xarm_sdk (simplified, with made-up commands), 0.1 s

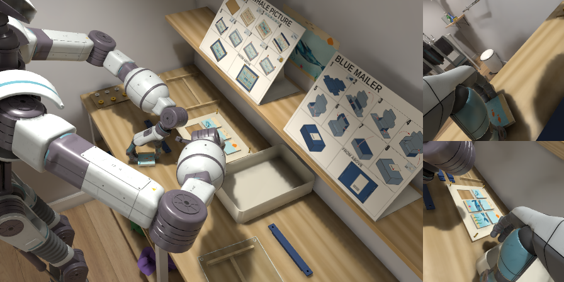R 621 -193 134, -1 0 -100, 81 58 -1, 77, tips 22 9 153, 34 107 155, 9 106 155. L 457 50 28, -1 0 -100, 92 -38 -1, 65, tips 22 -15 153, 33 -100 154, 9 -100 154. Base. Camera -12 -1177 1342, 39 62 -68, 87 -50 5
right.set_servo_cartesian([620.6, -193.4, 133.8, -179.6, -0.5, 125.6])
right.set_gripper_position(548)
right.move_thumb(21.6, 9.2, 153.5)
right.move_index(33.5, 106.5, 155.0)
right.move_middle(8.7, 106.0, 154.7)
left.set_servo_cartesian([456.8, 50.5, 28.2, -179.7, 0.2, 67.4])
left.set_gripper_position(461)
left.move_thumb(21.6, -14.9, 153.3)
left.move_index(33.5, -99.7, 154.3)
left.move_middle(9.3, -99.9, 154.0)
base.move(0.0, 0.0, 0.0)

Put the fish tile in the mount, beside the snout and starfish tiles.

right.set_servo_cartesian([620.5, -193.5, 133.8, -179.5, -0.6, 125.5])
right.move_thumb(21.7, 8.9, 153.5)
right.move_index(33.5, 106.6, 154.8)
right.move_middle(8.8, 105.8, 154.7)
left.set_servo_cartesian([456.8, 50.5, 43.5, -179.7, 0.2, 67.4])
left.set_gripper_position(357)
left.move_thumb(22.5, -33.0, 151.3)
left.move_index(32.6, -90.3, 153.6)
left.move_middle(9.1, -90.4, 152.3)
